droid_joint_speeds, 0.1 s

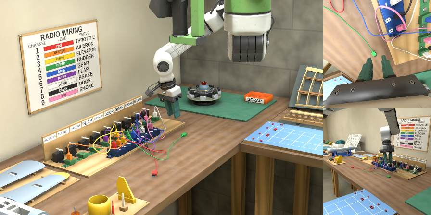R joints 57 102 -125 98 -91 64 -41, 753 -174 106, -4 -22 -97, 98 -18 0, 28. Torso joints 510. Base. Camera -406 1360 756, 59 -74 -31, -79 -61 -3

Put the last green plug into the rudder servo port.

[-0.14, 0.03, -0.27, 0.34, -0.61, -0.06, 0.01, 0.70, 0.000, 0.000, 0.000, 0.00]
